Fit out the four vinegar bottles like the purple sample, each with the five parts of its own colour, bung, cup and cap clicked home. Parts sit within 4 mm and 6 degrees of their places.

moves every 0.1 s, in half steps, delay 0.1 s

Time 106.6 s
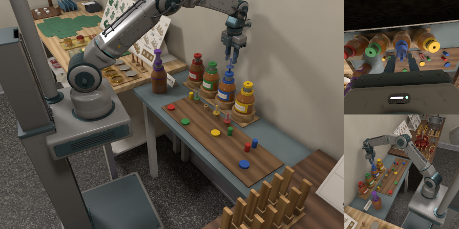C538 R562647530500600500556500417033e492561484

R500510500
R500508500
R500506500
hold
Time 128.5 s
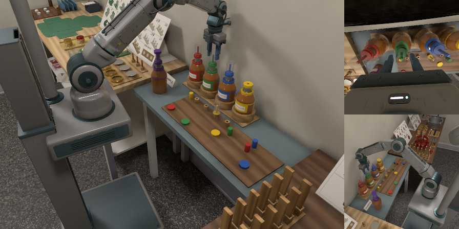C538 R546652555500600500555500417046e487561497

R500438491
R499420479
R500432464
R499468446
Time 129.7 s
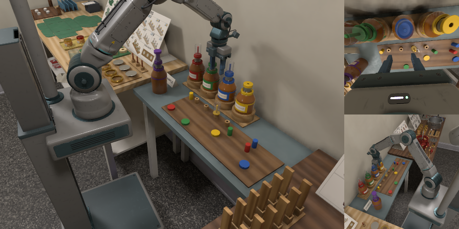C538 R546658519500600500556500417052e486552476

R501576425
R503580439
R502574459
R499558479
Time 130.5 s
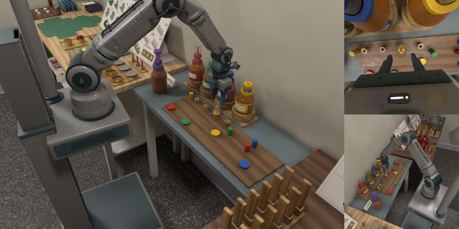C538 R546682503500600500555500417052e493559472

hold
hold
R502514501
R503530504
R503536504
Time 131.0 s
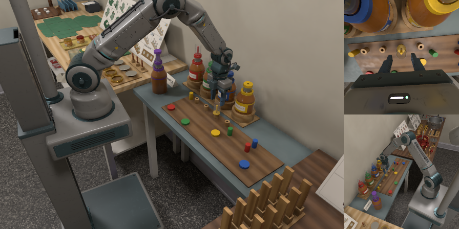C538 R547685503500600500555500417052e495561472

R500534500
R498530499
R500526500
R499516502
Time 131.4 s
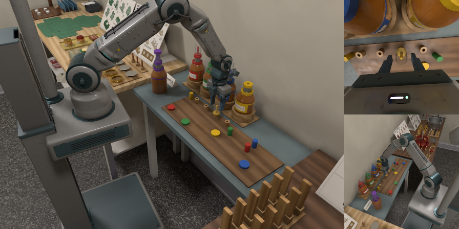C538 R547692503500600500555500417052e497565474

R500504500
hold
R500500500500500500460
R500500500500500500460
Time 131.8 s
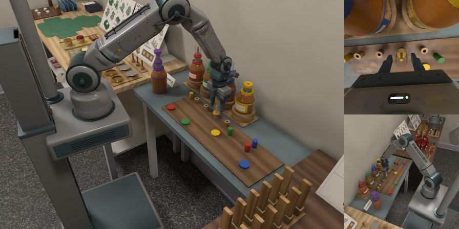C538 R547692503500600500556500417033e498566474

R500500500500500500467
hold
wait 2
R500476500
R500450500
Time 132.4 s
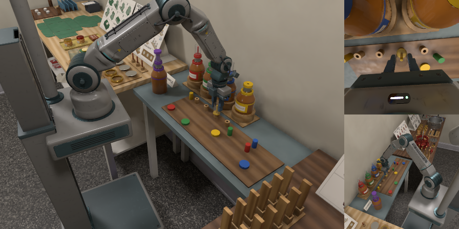C538 R547692503500600500555500417033e497565474

R502424501
R504410500
R513402500
R522400500
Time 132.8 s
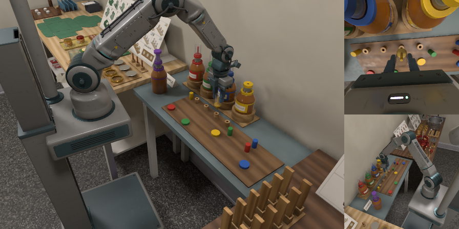C538 R548675503500600500555500417033e490555471

R537404502e482480487
R547412503e495494491
R561422503e510508498
R571430505e522522506
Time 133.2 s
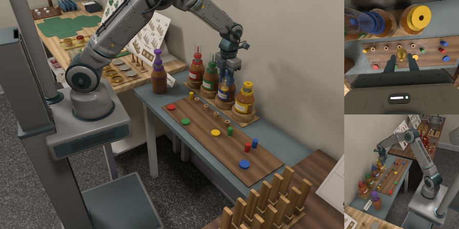C538 R556654504500600500555500417033e488553469

R579438507e531536510
R580448505e538546514
R569470505e537550516
R554496504e533548514
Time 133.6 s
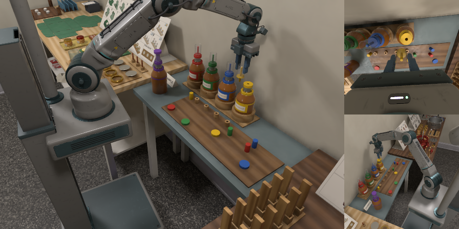C538 R573642505500600500555500417033e495562472

R532518502
R513528500
R503520499
hold
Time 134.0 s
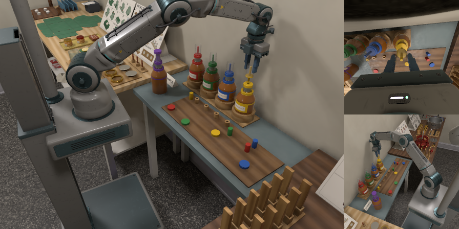C538 R579646505500600500556500417033e499568473

hold
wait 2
R500504500
R500510500
R500512500
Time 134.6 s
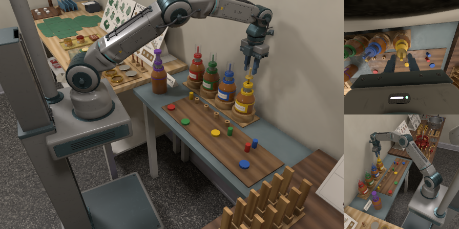C538 R579647505500600500556500417033e499568473

R500510500
hold
hold
hold
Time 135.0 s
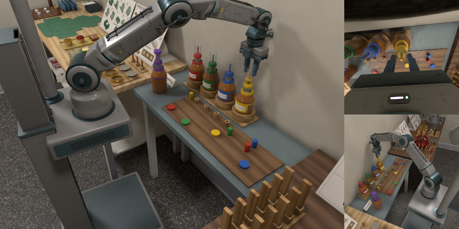C538 R579648505500600500556500417033e499568473

R500510500
R500520500
R500524500
R500522500
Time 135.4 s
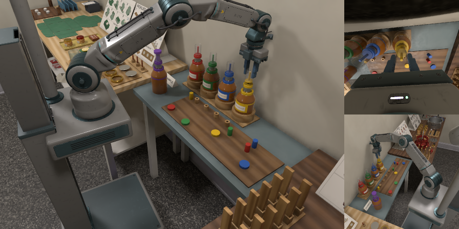C538 R579652505500600500556500417033e500569473

R500520500
R500518500
R500520500
R500524500
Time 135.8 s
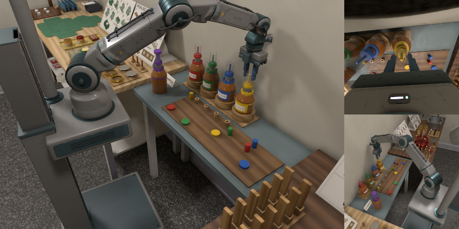C538 R579653505501600500556500417033e500570473

hold
hold
R498514499
R498506499
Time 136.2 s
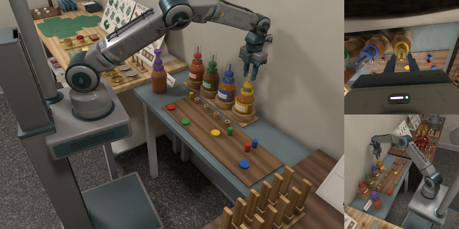C538 R579653505501600500555500417033e500570473

R498500499
R498496499
R498494499
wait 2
R498498499
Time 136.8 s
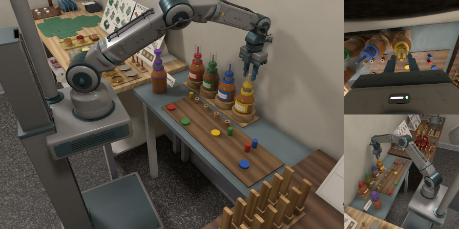C538 R579653505500600501555500417033e500570473

hold
hold
hold
R500500500500500500500
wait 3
R498500499500500500513
hold
hold
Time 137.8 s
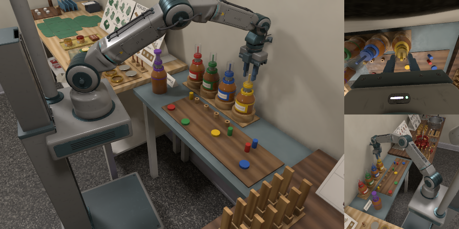C538 R579653505500600501555500417046e500569473

hold
R500492500
R500468500
R500442496
R498424486
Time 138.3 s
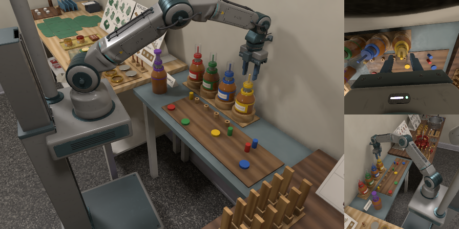C538 R579647505500600501555500417046e499567473

R495424473497500501500
R493454454
R489496439500500500493
R489538426
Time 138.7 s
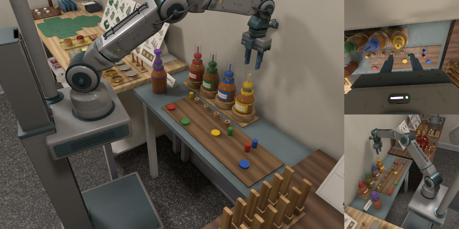C538 R577637496500600500556500417041e495561468

R489562421
R489574421
R489576421
R489576421
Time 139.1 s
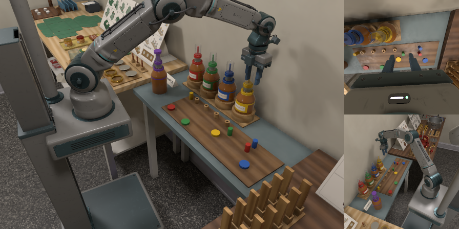C538 R575650481500600500556500417039e495561459

R489576421
R489576421
R490576420
R489576421
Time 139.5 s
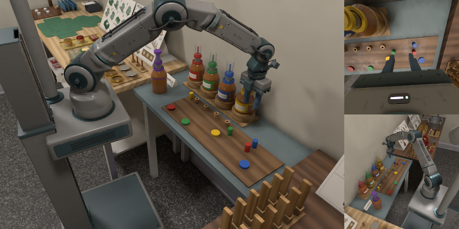C538 R573669462500600500555500417039e497565450

R490576424e514534453
R491580436e516540459
R493580450e518544471
R497566474e517538484
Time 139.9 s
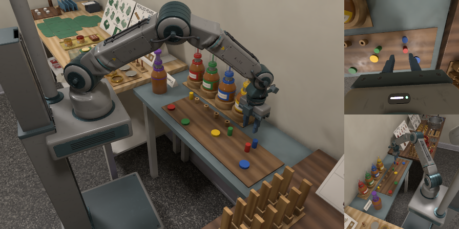C538 R571684449500600500556500417039e500574442

R500544491
R499522497
hold
hold
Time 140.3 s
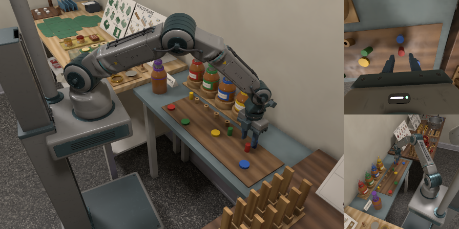C538 R570692447500600500555500417039e502577441

hold
hold
R503510504
R505522504
R505526503
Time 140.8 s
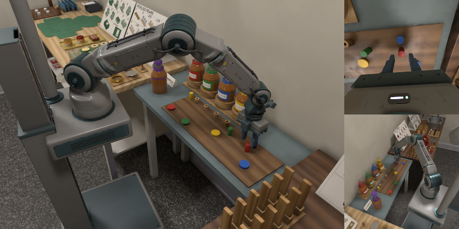C538 R571694447500600500555500417039e503579441

R502520501
R499512502
hold
hold
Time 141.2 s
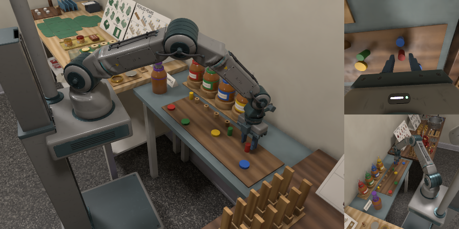C538 R571697447500600500555500417039e504581441

R500498500500500500461
hold
R500500500
hold
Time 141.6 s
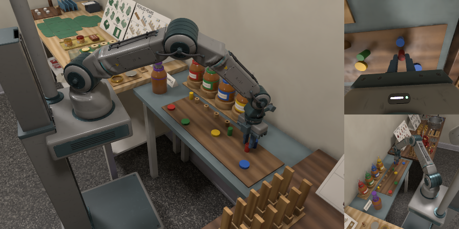C538 R571697447500600500555500417020e504581441

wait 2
R499474502
R496444509
R491418527
R485410548
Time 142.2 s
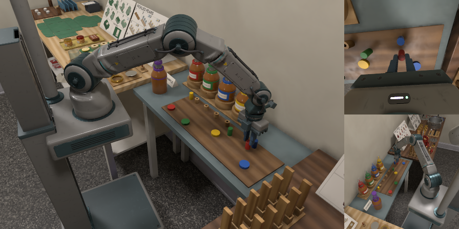C538 R570687450501600500555500417020e501574443

R479414566499500502500
R473424578
R471434588
R471440592
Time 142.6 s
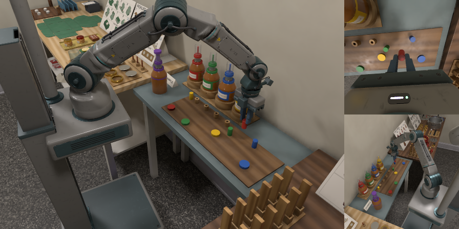C538 R566672463500600500555499417020e494561452

R471448597
R467454600
R467456600
R469456601
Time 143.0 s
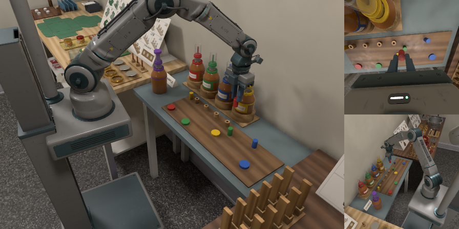C538 R558659487500600499555499417020e488553463

R469458601e479480539
R468458602
R468458602
R468458602
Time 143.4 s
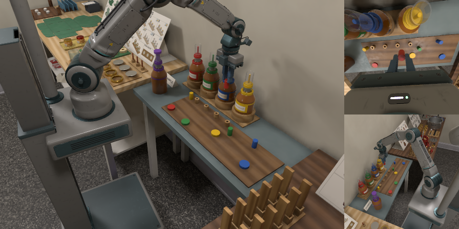C538 R552651507500600499555499417020e484549472

R467458600
R467458600
R469458601
R468458602
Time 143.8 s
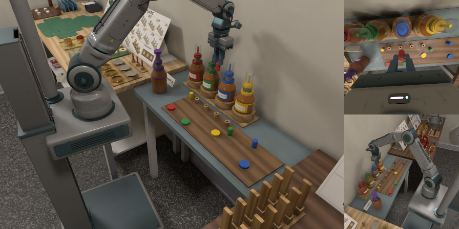C538 R545642528500600499555499417020e480548482

R467458600
R467458600
R468460602
R468462602
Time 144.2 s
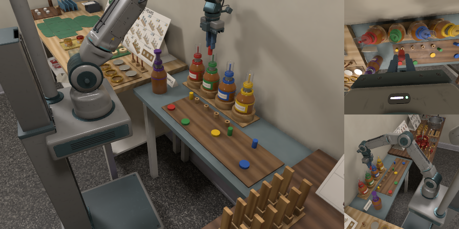C538 R539633550500600499555499417020e478550493

R467470604
R466482601
R472510589e506540552
R479534570
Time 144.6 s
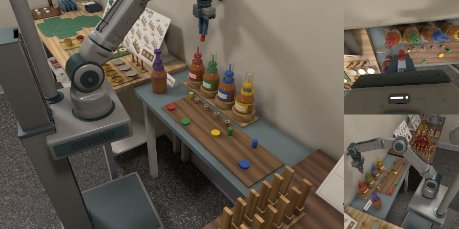C538 R531628573500600499555499417020e478557506

R489546541
R495542515
R499526502
hold
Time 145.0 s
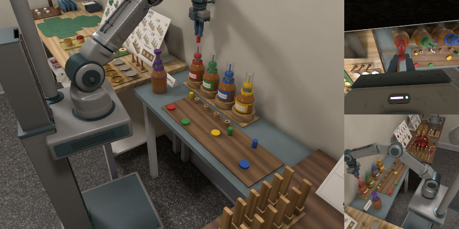C538 R529636580500600499556499417020e479561510

R500502500502500501500
hold
hold
hold
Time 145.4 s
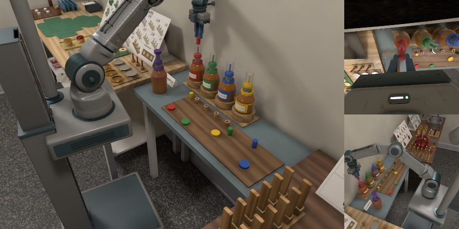C538 R529637580500600500555500417020e479561510

R500510500
R501522498
R501530498
R500530500
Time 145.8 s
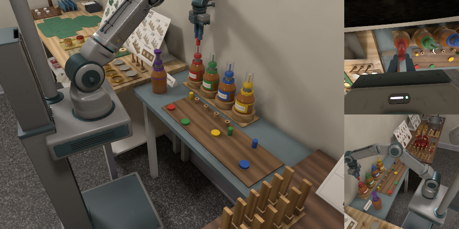C538 R529640580500600500555500417020e480562510

R500528500
R500524500
R500514500
R500506500500500500510
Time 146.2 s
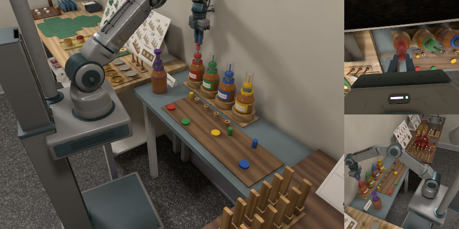C538 R529646580500600500555500417020e480563510

hold
hold
hold
hold
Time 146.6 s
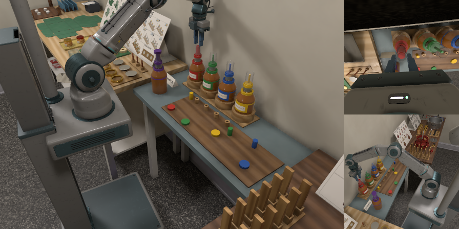C538 R529646580500600500555500417030e481564511

hold
R498478495
R494460484
R487466458
R481490433500500500509
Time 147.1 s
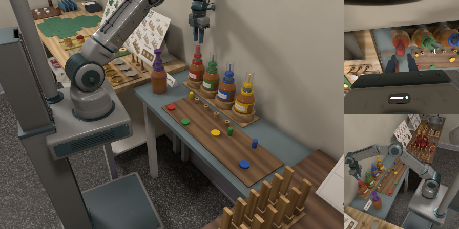C538 R527641574500600500555500417031e478558507

R479518414
R476540408
R475558410
R478570418
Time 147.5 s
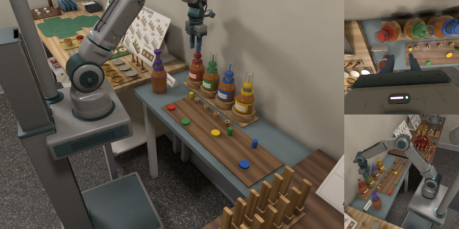C538 R523648557500600500555500417039e475548495

R482584431
R484594446
R488602461
R493604472e536538513
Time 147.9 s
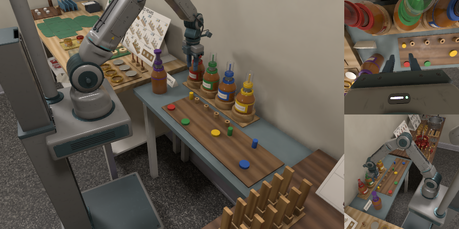C538 R519671544500600500555500417039e478550493

R496604485e540548522
R500600491e537552529
R497578496e527544527
R498552499e516530517
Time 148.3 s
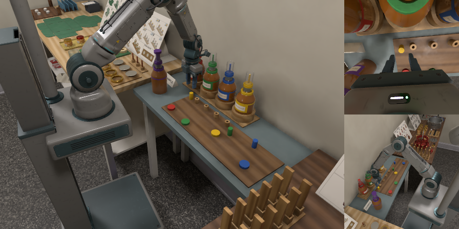C538 R519690542500600500555500417039e486561498

R500524500e506516510
Re503506504
hold
hold
